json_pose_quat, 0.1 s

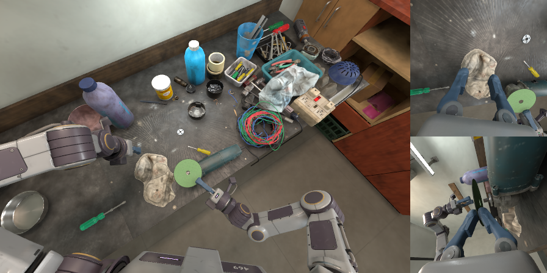R 267 33 92, 53 85 4, 2 3 -100, 0. L 333 276 173, 18 5 -98, 26 -97 0, 36. Base. Camera 216 6 690, 36 4 -93, 11 -99 0
{"right": {"position": [0.267, 0.033, 0.092], "rotation": [0.694, -0.665, 0.191, -0.200], "gripper": 0.000}, "left": {"position": [0.333, 0.276, 0.173], "rotation": [0.013, -0.987, -0.131, -0.094], "gripper": 0.036}, "base": [0.000, 0.000, 0.000]}

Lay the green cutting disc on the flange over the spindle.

{"right": {"position": [0.268, 0.033, 0.084]}}
